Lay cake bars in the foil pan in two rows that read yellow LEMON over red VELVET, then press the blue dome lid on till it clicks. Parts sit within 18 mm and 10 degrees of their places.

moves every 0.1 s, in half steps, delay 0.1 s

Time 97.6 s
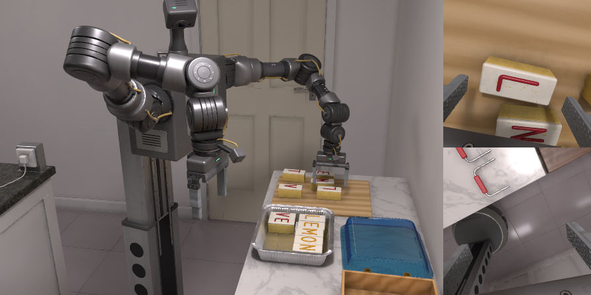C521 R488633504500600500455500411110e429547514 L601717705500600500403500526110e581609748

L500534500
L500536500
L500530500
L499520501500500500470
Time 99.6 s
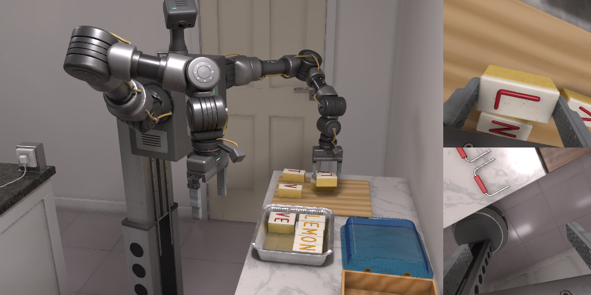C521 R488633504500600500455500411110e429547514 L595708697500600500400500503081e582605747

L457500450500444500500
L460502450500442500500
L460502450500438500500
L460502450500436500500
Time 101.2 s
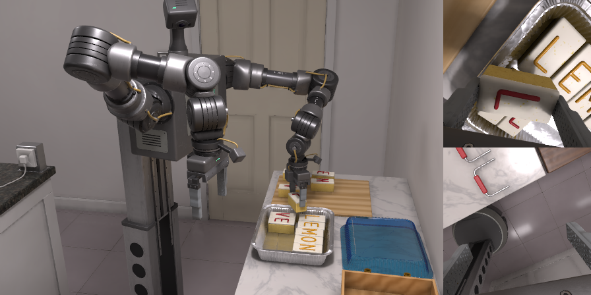C521 R488633504500600500455500411110e429547514 L560710655500600500531500405081e590615703

L458502452501434501500e489502426
L460502450500436500500e489492426
L461502452500438500500e484498430
L461502452500440500500e483506437
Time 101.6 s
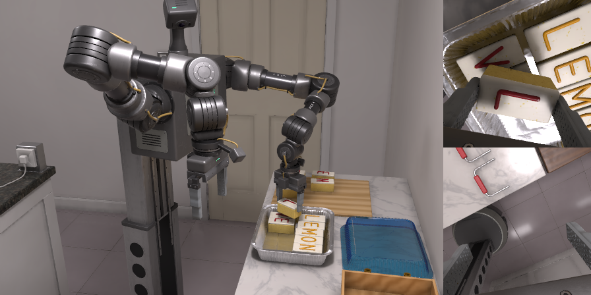C521 R488633504500600500455500411110e429547514 L552710644500600500571500429081e587615687

L463502457500444500500
L470500465500448500500e485502454
L480500475500452500500e487486460
L488500484500458500500e491488473
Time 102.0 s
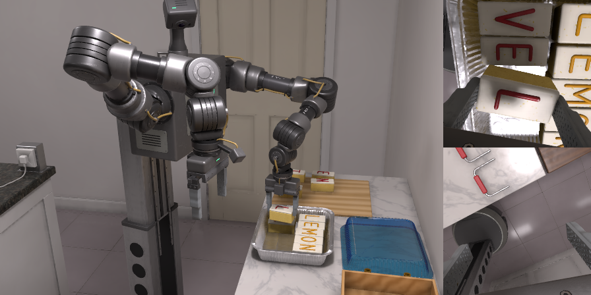C521 R488633504500600500455500411110e429547514 L545711636500600500593500463081e584616675

L492500491499474501500e495498488
hold
hold
L501498501500500500500
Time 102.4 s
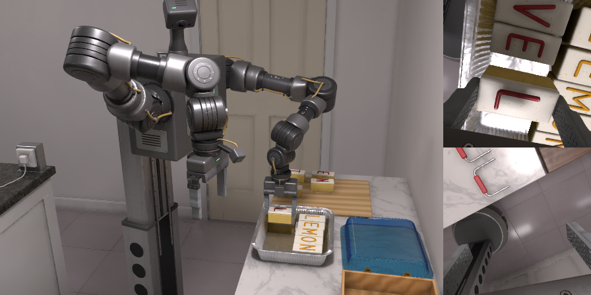C521 R488633504500600500455500411110e429547514 L543711634500600500598500478081e583615672

hold
L500502500
L500512500
L499526501
L499542501
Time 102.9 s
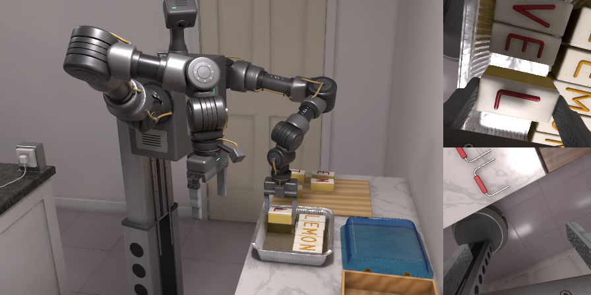C521 R488633504500600500455500411110e429547514 L544712634500600500598500478081e583616672

L500552500
L501554501
L501548504
L501536504
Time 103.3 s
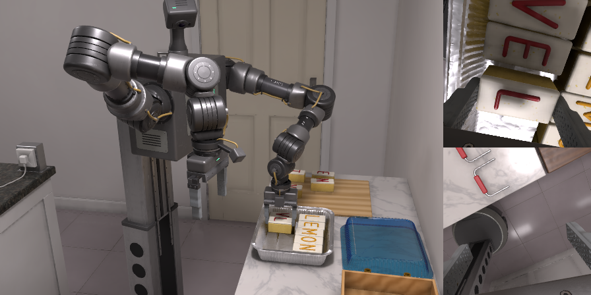C521 R488633504500600500455500411110e429547514 L544722634499600500598501478081e581624673

L501522504
L500512503
L500506503499500499515
hold
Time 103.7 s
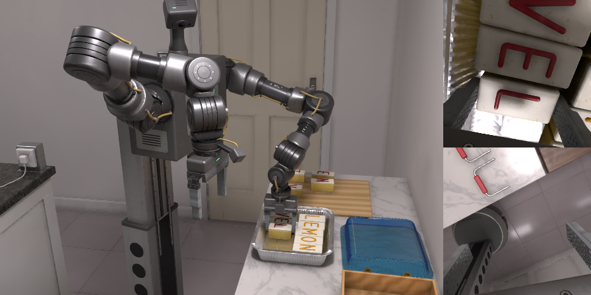C521 R488633504500600500455500411110e429547514 L544728635500600500598500478081e580628674

L500502500500500500500
hold
L500498500
L500488500
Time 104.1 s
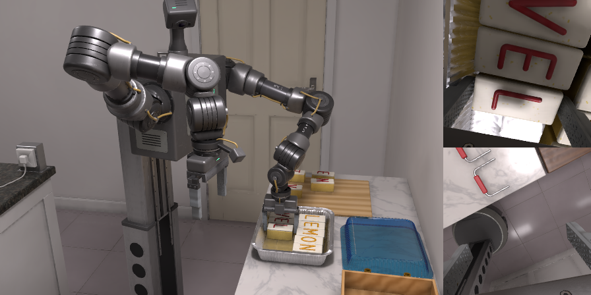C521 R488633504500600500455500411110e429547514 L544728635500600500598500478095e580629674

L500474500
L500454500e509462495
L501440507500500500514e513450499
L509440533e520448522
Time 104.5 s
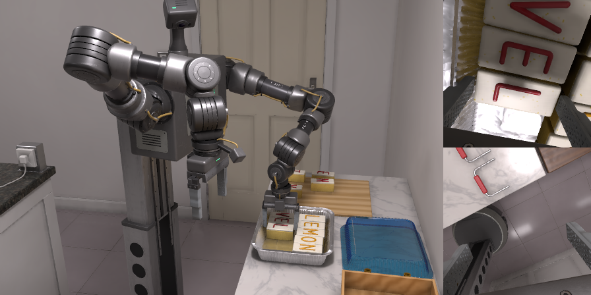C521 R488633504500600500455500411110e429547514 L544723635500600500598500478096e581625674

L516454564
L522476589
L526494602
L527504606500498500500
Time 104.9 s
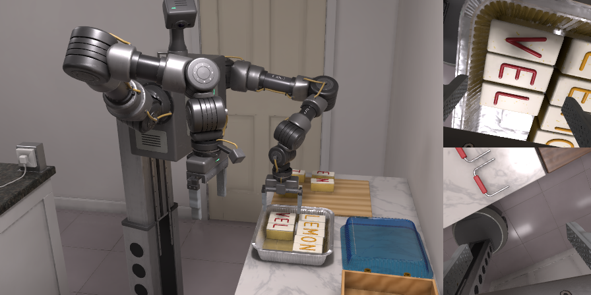C521 R488634503500600500455500411110e429547514 L546713646500600500598500478110e586616684

L524508606
L523508604
L524506603e498492619
L524506603
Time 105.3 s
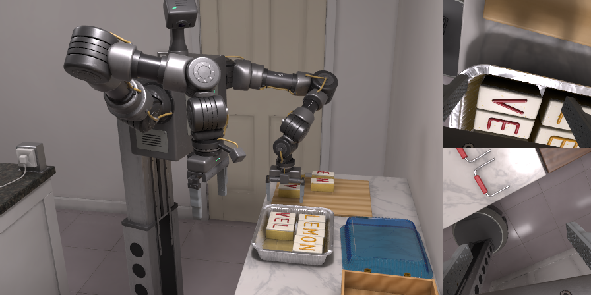C521 R488633504500600500455500411110e429547514 L552714668500600499598500479110e589617708

L526506604
L526508604
L524508603500498500500
L524506600
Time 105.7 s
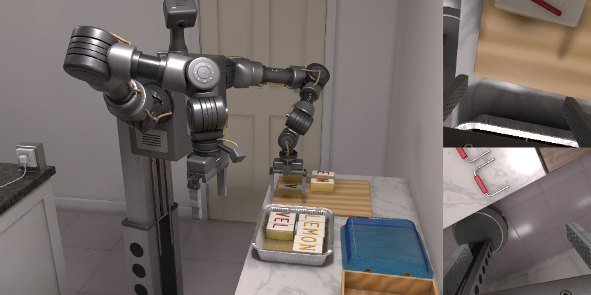C521 R488633504500600500455500411110e429547514 L557716690500600500598500479110e585615736

L522504594
L517504574e447496590
L512504551e461498561
L507502526e479500530
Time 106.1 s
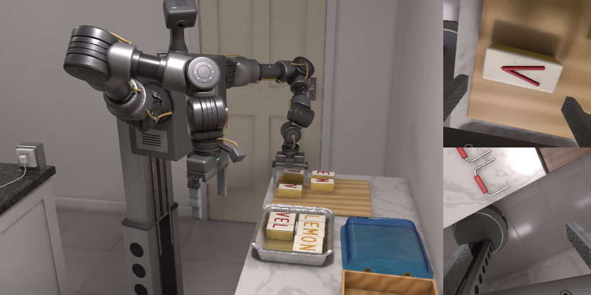C521 R488633504500600500455500411110e429547514 L562717709500600499598500480110e574614760

L504500507
hold
hold
L500512500
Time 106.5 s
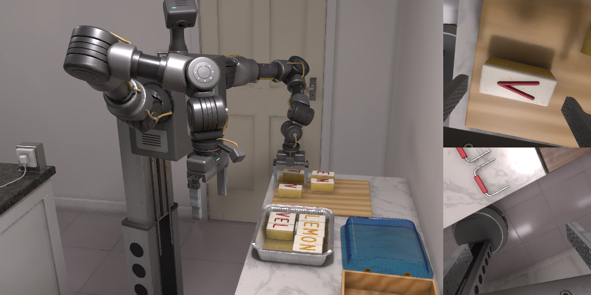C521 R488633504500600500455500411110e429547514 L563717713500600500598500480110e571614764

L501524501
L501534501500502500500
L501536499
L499530499
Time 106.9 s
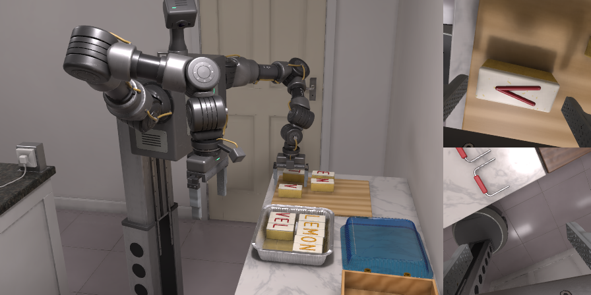C521 R488633504500600500455500411110e429547514 L563721713500600500598500479110e572616763

L499520499
hold
hold
hold
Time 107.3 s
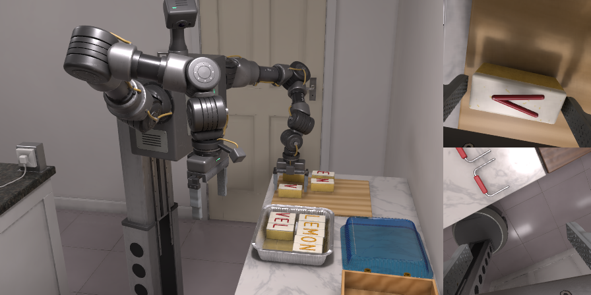C521 R488633504500600500455500411110e429547514 L563726712500600500598500479110e572619761

L501500501500500500470
hold
L500500500
hold
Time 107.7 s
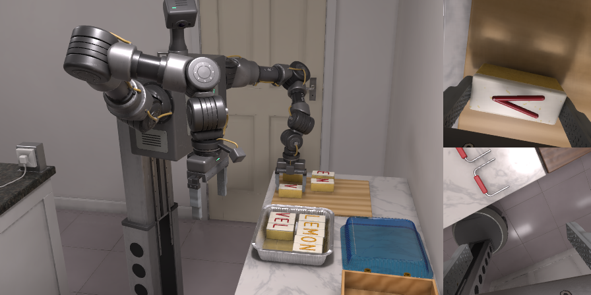C521 R488633504500600500455500411110e429547514 L563726713500600500598500479093e572619762

hold
hold
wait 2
L500496500
L500486500
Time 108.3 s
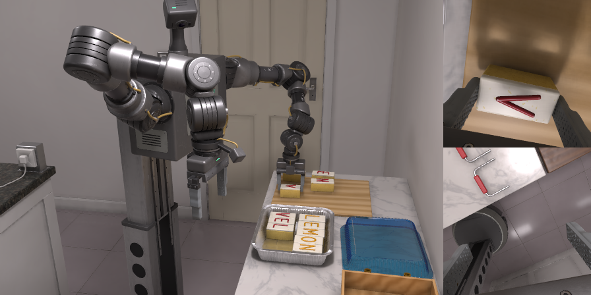C521 R488633504500600500455500411110e429547514 L563726713500600500598500479080e572619762

L500464500
L500438500
L495426486
L489428459e530464462
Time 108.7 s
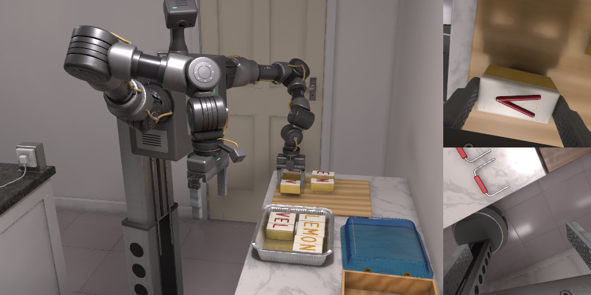C521 R488633504500600500455500411110e429547514 L563719713500600500598500479080e571615764

L483448429e553480421
L480474407e563500388
L477494396501500501500e562512367
L476502391e554514355
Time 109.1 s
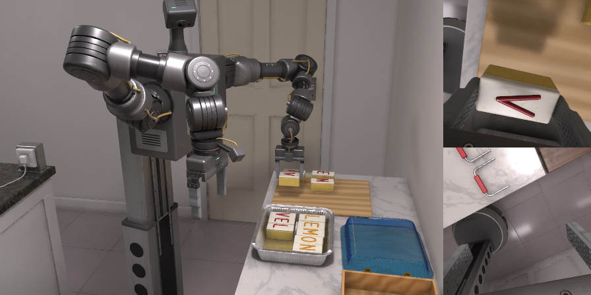C521 R488633504500600500455500411110e429547514 L559708700500600499598500479080e580611750

L473504394e540512354
L473504397
L473502397
L473504394
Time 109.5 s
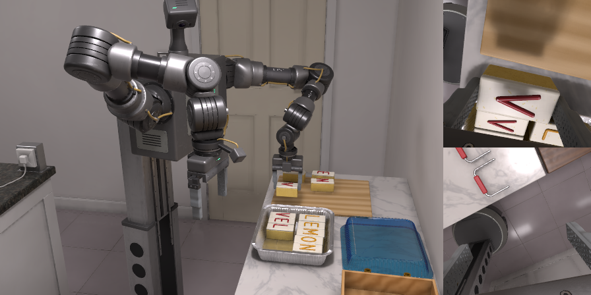C521 R488633504500600500455500411110e429547514 L554709677500600500598500479080e589614720

L473504394
L474504396
L474502396
L474502396e475498390
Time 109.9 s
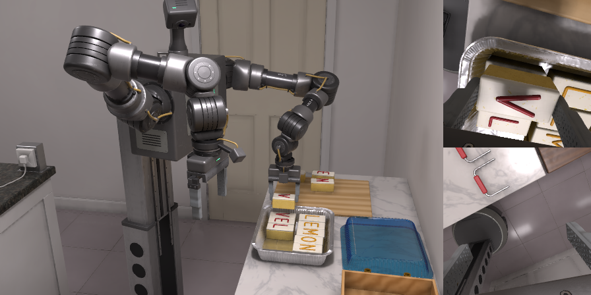C521 R488633504500600500455500411110e429547514 L549710655500600500598500479080e588616694

L473502397e470486391
L474502398e465478394
L479502413e467486417
L484502436500502500500
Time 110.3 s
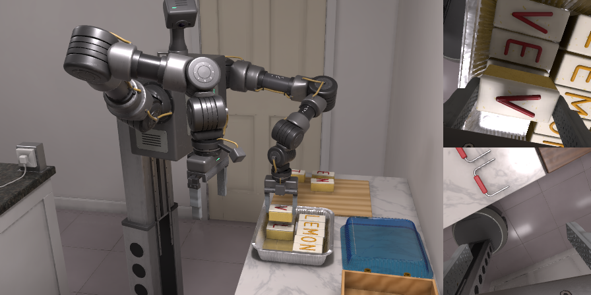C521 R488633504500600500455500411110e429547514 L543710633500600500598500479080e582614671

L490500463
hold
L501498499
hold
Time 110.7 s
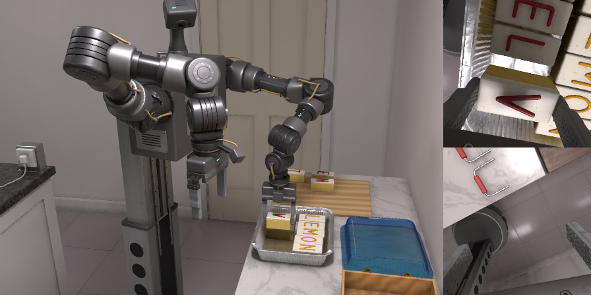C521 R488634503500600500455500411110e429547514 L541711624500600500598500478080e578614662

hold
L500514500
L500528500
L499544501
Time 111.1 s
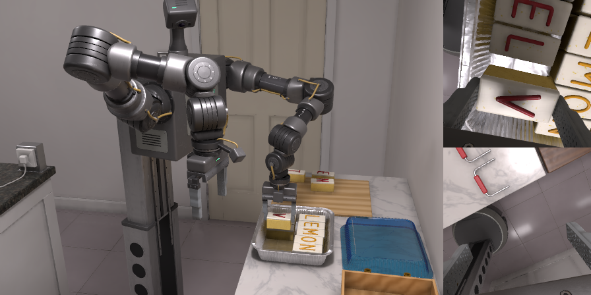C521 R488633504500600500455500411110e429547514 L541712624500600500598500478080e578615663

L500552503
L500554503
L500546503
L500536506
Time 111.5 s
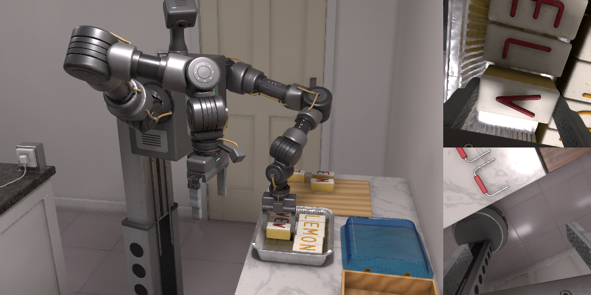C521 R488633504500600500455500411110e429547514 L541722624500600500598500478080e577623663

L501524504
L501512501
L500506503500500500516
hold
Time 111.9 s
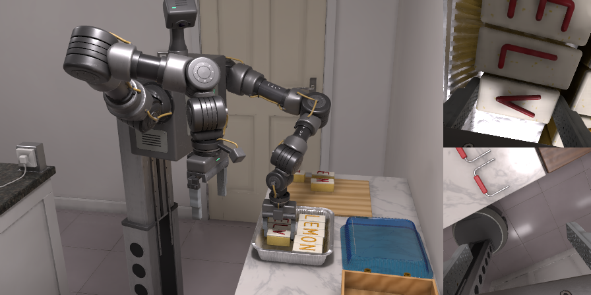C521 R488633504500600500455500411110e429547514 L541728624500600500598500478080e576627664

hold
L500500500
hold
L500490500
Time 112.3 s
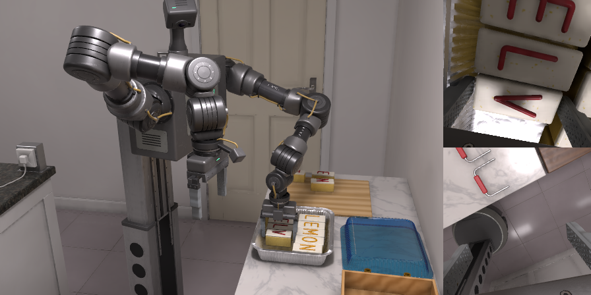C521 R488633504500600500455500411110e429547514 L541728625500600500598500478096e576627664

L500474500e506476497
L500452500e510460496
L503440506499500499514e515454505
L517440533e527450529
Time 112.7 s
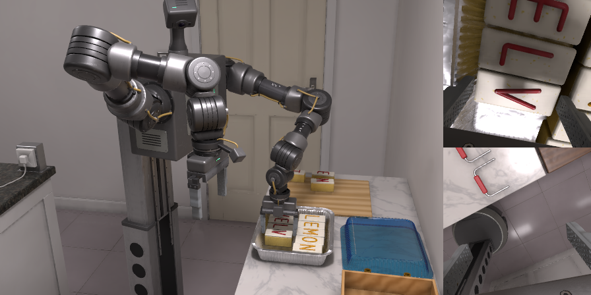C521 R488633504500600500455500411110e429547514 L541723625500600500597500478096e577623663

L533452565e537458561
L545474587501500501500e540472585
L551492600
L552502604
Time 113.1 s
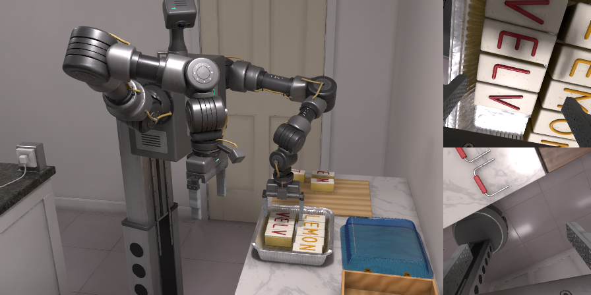C521 R488634503500600500455500411110e429547514 L547713636500600500598500478110e584614675

L551504603500502500500
L550504601
L551504600e511488621
L551504600500502500500e501486619
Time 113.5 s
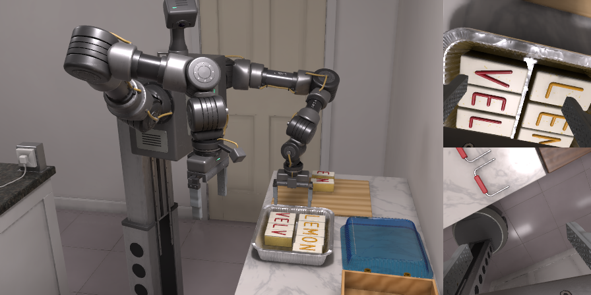C521 R488633504500600500455500411110e429547514 L558713658500600500597500477110e590613700

L551506603e494484623
L552506604e485486625
L551504600
L551502600500502500500
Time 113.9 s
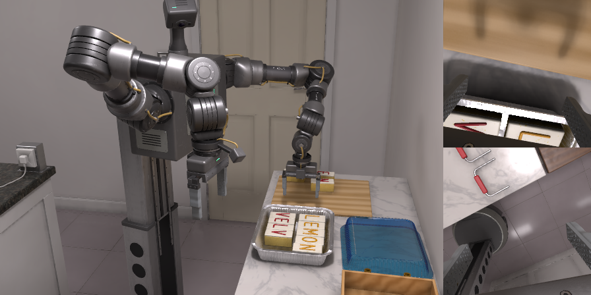C521 R488633504500600500455500411110e429547514 L569714679500600499597500476110e588610726

L550504601e459500614
L551504603e453502609
L552504604501502499500
L553504601
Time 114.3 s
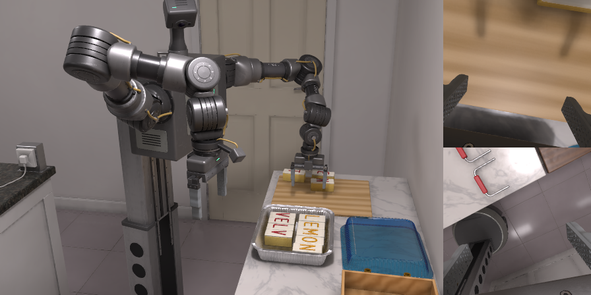C521 R488633504500600500455500411110e429547514 L580715700499600500597500475110e580610750

L553504601
L551504600
L551504600500502500500
L551504600
